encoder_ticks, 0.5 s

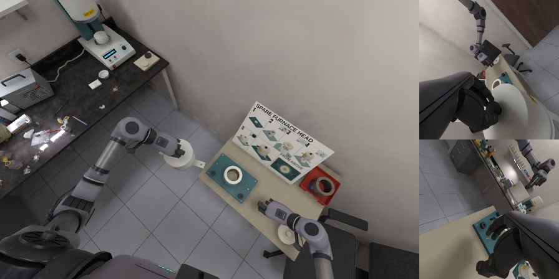R joints -25 30 91 -104 58 65, 277 -257 936, 27 2 -96, 5 100 3, 54, tips 15 12 124, 24 82 125, 5 82 125, -11 40 66, -27 37 59. L joints -4 33 98 -101 85 76, 371 226 1087, 27 -18 -95, 22 97 -12, 23, tips 14 -27 124, 22 -66 126, 5 -65 125, -12 -43 55, -28 -40 51. Torso joints 694. Base. Camera 213 18 1781, 34 11 -93, 31 -95 0
1769,2388,3079,867,2704,2790,54,15,12,124,24,82,125,5,82,125,-11,40,66,-27,37,59,2008,2422,3163,899,3010,2908,23,14,-27,124,22,-66,126,5,-65,125,-12,-43,55,-28,-40,51,694,0,0,2048

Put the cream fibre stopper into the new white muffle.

1622,2468,3109,995,2444,2868,55,15,12,124,24,82,125,5,82,125,-11,40,67,-27,37,59,2008,2423,3165,900,3010,2910,8,20,-67,106,20,-42,116,5,-47,116,-12,-43,55,-28,-40,51,694,0,0,2048
